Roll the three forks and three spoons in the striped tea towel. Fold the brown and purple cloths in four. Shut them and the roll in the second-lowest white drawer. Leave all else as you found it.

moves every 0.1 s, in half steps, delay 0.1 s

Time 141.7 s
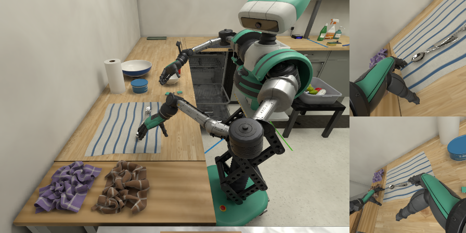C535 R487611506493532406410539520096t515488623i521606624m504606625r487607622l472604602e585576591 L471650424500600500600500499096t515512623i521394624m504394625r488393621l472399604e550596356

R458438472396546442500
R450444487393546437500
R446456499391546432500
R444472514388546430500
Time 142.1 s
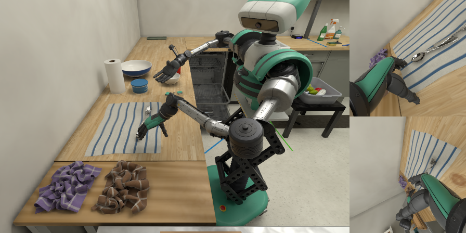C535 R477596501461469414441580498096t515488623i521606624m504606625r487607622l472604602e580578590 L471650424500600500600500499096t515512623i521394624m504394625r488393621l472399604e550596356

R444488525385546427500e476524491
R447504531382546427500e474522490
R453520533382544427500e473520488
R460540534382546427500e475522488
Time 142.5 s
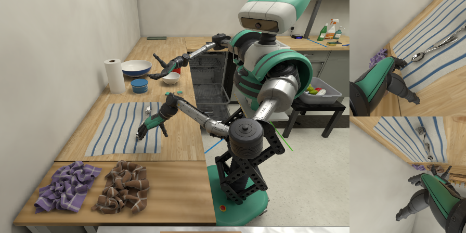C535 R463593509417451472475576441096t515488623i521606624m504606625r487607622l472604602e574582588 L471650424500600500600500499096t515512623i521394624m504394625r488393621l472399604e550597356

R472560531384548428500e474522487 L500500500
R483572525387548431500e475522485
R495584517391550432500e478526485
R507588510397552435500e478524485
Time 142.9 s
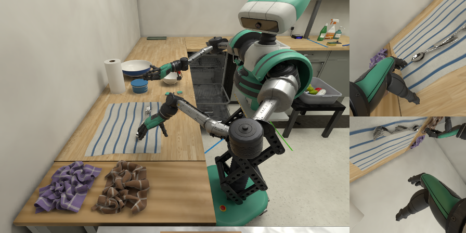C535 R457608517404501528473520406096t515488623i521606624m504606625r487607622l472604602e569587585 L471650424500600500600500499096t515512623i521394624m504394625r488393621l472399604e550597356

R521590501404554439500e481524485
R529588495411554443500e482520487
R534578490419556447500
R534568493426558448500
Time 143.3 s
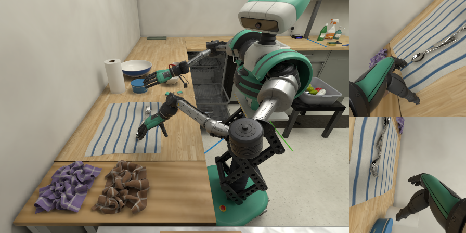C535 R462629518432563538437478425096t515488623i521606624m504606625r487607622l472604602e565592582 L471650424500600500600500499096t515512623i521394624m504394625r488393621l472399604e550596356

R527548497436558452500
R518526501447554457500
R513510501457548464500
R511502500466540469500
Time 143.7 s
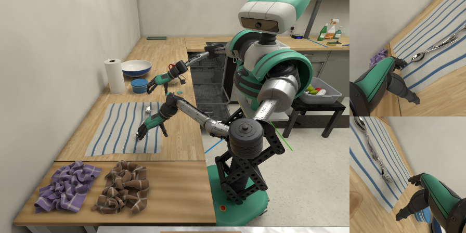C535 R469640517471593522408479468096t515488623i521606624m504606625r487607622l472604602e561595579 L471650424500600500600500499096t515512623i521394624m504394625r488393621l472399604e550597356

R511500497471534473500
R511498497476528476500
R511498494482522481500
R508498494487518485500
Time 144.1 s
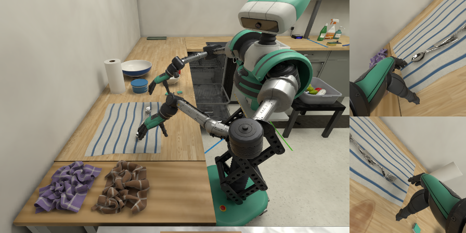C535 R472640515493600506400494494096t515488623i521606624m504606625r487607622l472604602e559596577 L471650424500600500600500499096t515512623i521394624m504394625r488393621l472399604e550597356

R507498495491512489500
R504498498494506495500
hold
hold
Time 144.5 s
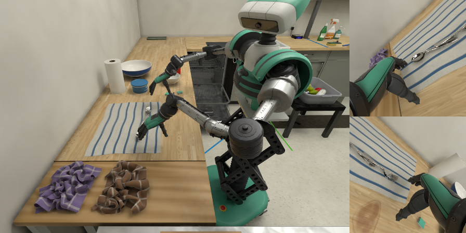C535 R474640514500600500400500502096t515488623i521606624m504606625r487607622l472604602e557597576 L471650424500600500600500499096t515512623i521394624m504394625r488393621l472399604e550597356

Li500502501m500501500r500501500l500499500
R499502499t500506501i500494501m500494500r500494500l500496502 L500500500t500495501i500510501m500507500r500507500l500506503
R499504499t500511501i500489501m500488500r500488500l500491504 L500502500t500489501i500516501m500512500r500512500l500510505
R497508497t500511501i500488501m500488500r500488500 L500504500t500488501m500512500r500512500l500509504
R496512496t500512500i500488500m500488500r500488500 L500504500t500487500i500511500m500512500r500512500l500509503
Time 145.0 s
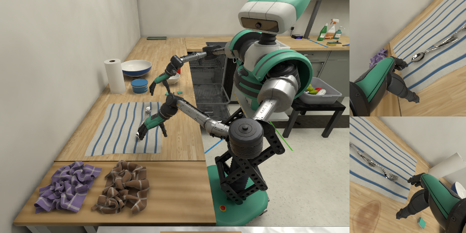C535 R474641514500600500400500501091t515494624i521599625m504601625r488601622l472600604e557597576 L471651424500600500600500499090t515507624i521404626m504400625r488400621l472404606e550597356

R496512496500498500500t500512500i500489500m500488500r500488500l501495503 L501506501t500488500i500512500m500512500r500512500l500511501
R496512499t500512500i500489500m500488500r500488500l501490503 L503506500t500488500i500513500m500512500r500512500l500511500
R496512499t500513500i500489500m500488500r500488500l501486503 L503506500t500488500i500512500m500512500r500512500
R496512496t500511500i500488500m500488500r500488500l500485501 L500504500t500489500i500511500m500512500r500512500l500507499
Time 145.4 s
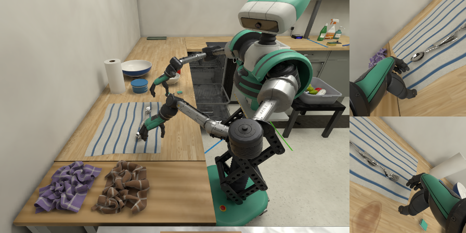C535 R473643514500600500400500501061t515508624i521584626m504585625r488585622l473592608e557598575 L471652424500600500600500499059t515491624i521420625m504416625r488415621l473420610e550597356

R496512496t500510500i500488500m500488500r500488500l500488500 L500504500t500490500i500505500m500511500r500511500l500504500
R496512496500498500500t500508500i500494500m500495500r500495500l500491500 L500504500t500491500i500504500m500505500r500505500l500505500
R496512496t500502500i500496500m500496500r500496500e494498497 L501506499t500497500m500504500r500504500l500503500
R496512496t500503500m500498500l500497500 L500506500t500497500
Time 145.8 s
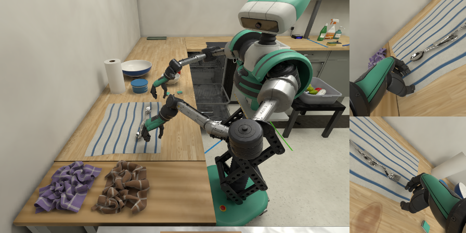C535 R472646513500600500400500500035t515521624i521571626m504571625r488571622l473575609e556599574 L471653424500600500600500499035t515479624i520429625m504429625r488429621l473426609e550597356

R494512497i500497499 L500504500t500495499i500504500m500503500
R497512497t501511498i500494499m500497499 L501504501t500498500i501500500m500501500
R497512497500498500500t500502500i500499500m500499500 L503504500
R496512496t500499500i500502500 L501504501m500499500
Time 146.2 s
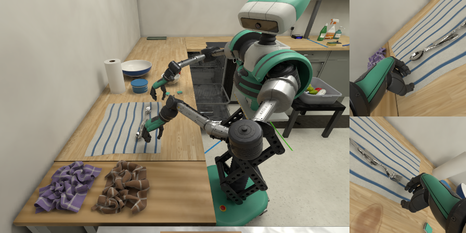C535 R470648512500600500400500500028t515525624i521567625m504569625r488570622l473572609e555599574 L471654424500600500600500499027t515474624i521432625m504432625r488430621l473428609e550598356

R496512496 L500504500t500501500
R496512496i500502500m500501500 L500506500
R494512497 L500506500
R494512497 L500504500
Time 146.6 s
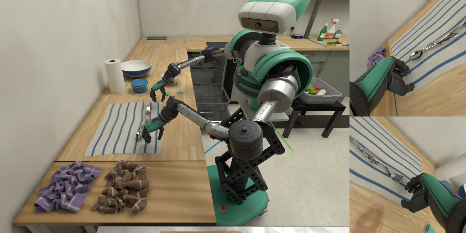C535 R470651511500600500400500499030t515524624i521569625m504569625r488570622l473572609e555601573 L472655424500600500600500499030t515476624i521431625m504431625r488430621l473428609e550598356

R496512496500498500500 L503504500
R497512497 L503504500
R497510497 L500504500
R499506499 L500502500
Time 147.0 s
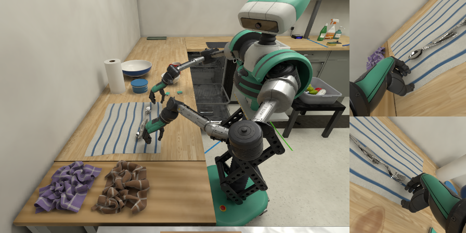C535 R468654511500600500400500498030t515524624i521570625m504570625r488570622l473572609e554602572 L472656424500600500600500499030t515476624i521431625m504431625r488430621l473428609e550599356

R499502499 L500502500
hold
R500500500
hold
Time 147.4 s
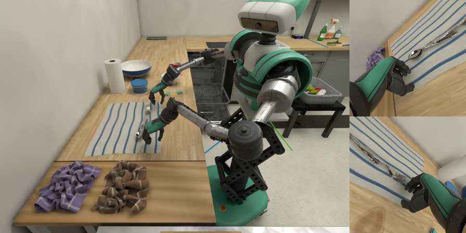C535 R468655511500600500400500498030t515524624i521570625m504570625r488570622l473572609e554602571 L472657424500600500600500499030t515476624i521431625m504431625r488430621l473428609e550599356

hold
R500504500501500501500 L501502501
R501508501 L503506500
R501512501500500503500 L503510500
R500512503 L501510499500500503500
R499512501500500503500 L501508501
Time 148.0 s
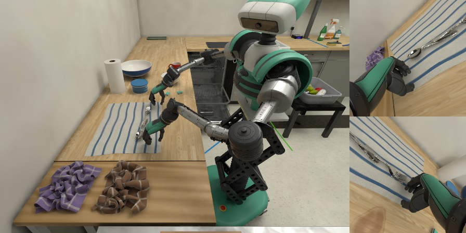C535 R468656511499600500400499498030t515524624i521570625m504570625r488570622l473572609e554603571 L472658424500600500600500499030t515476624i521431625m504431625r488430621l473428609e550600356

R500510500500500503500 L501508501500500503500
R500510500500500503500 L501508501500500503500
R501510501500500503500 L503508500500500503500
hold
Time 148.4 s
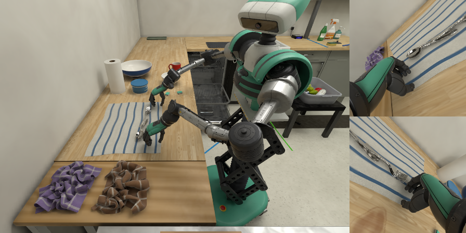C535 R468659511497600500400497498030t515524624i521570625m504570625r488570622l473572609e555604571 L472660424498600500600502498030t515476624i521431625m504431625r488430621l473428609e551600356

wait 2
L500500500
hold
R500500500 L500502500
R500504500 L500504500
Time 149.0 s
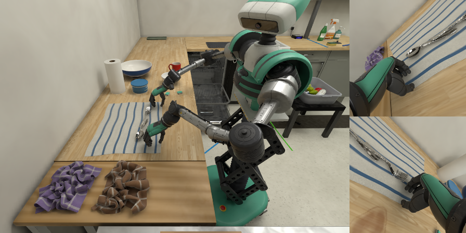C535 R468660511497600500400497498030t515524624i521570625m504570625r488570622l473572609e555604571 L472661424497600500600503499030t515476624i521431625m504431625r488430621l473428609e551601356

R500506500 L500504500
R500506500 L500504500
R500504500 L500506500
R500504500 L500506500
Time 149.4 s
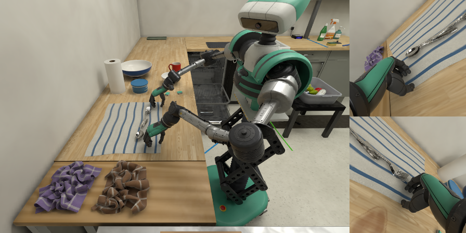C535 R468661511497600500400497498030t515524624i521570625m504570625r488570622l473572609e555605571 L472662424497600500600503498030t515476624i521431625m504431625r488430621l473428609e551601356

R500506500 L500506500
L500506500
R500506500 L500506500
L500508500
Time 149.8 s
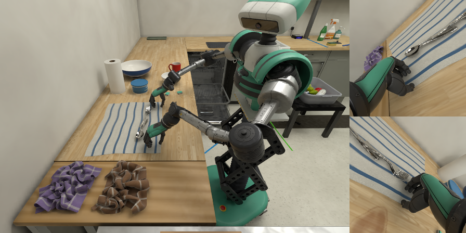C535 R468661511496600500400496498030t515524624i521570625m504570625r488570622l473572609e555605571 L472663424497600500600503498030t515476624i521431625m504431625r488430621l473428609e551602356

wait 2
Rt500503500i500497500m500496500r500496500l500496500 L499508499t501497500i500504500m500504500r500504500l500504500
R497506500t500504500i500496500m500495500r500495500l500495500 L497506500t501496500i500505500m500505500r500505500l500505500
R496506502i500496500m500495500r500495500l500495500 L496506499i500505500m500505500r500505500l500505500
R493506502t500504500i500496500m500495500r500495500l500495500 Lt501496500i500505500m500505500r500505500l500505500
